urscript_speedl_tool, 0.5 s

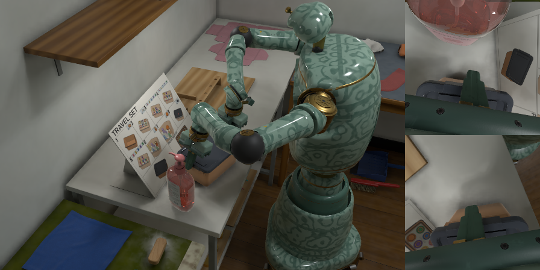R 92 1025 1265, -7 99 8, 76 10 -64, 0. L -65 1014 1078, -28 94 -16, -76 -11 64, 0. Base. Camera 1898, -1 63 78, 100 2 0

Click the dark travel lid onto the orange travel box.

speedl(in_tool([0.000, 0.003, 0.013, 0.00, 0.00, 0.00]), a=5) # right
rq_move(254) # right
speedl(in_tool([-0.004, -0.002, 0.013, 0.00, 0.00, 0.00]), a=5) # left
rq_move(255) # left
set_base([0.000, 0.000, 0.000])
